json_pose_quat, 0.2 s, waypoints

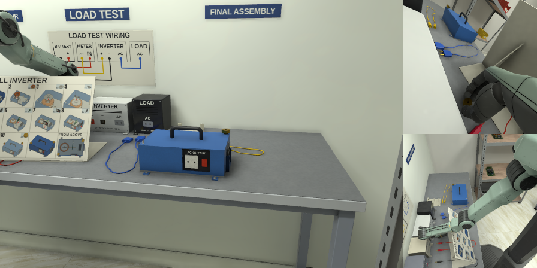R 392 346 26, 0 0 -100, 13 -99 0, 18, tips 20 35 148, 31 71 150, 9 73 149, -13 50 69. Base. Camera 475 -901 381, 31 90 -30, 95 -33 0
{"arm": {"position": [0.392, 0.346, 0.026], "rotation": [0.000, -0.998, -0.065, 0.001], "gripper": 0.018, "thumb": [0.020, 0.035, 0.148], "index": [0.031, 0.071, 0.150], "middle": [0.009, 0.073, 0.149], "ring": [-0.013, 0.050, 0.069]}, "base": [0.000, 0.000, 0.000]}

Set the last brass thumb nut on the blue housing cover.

{"arm": {"position": [0.416, 0.343, 0.044], "rotation": [0.000, -0.995, -0.100, 0.001], "gripper": 0.003, "thumb": [0.021, 0.045, 0.146], "index": [0.030, 0.066, 0.148], "middle": [0.008, 0.067, 0.148], "ring": [-0.013, 0.051, 0.067]}}
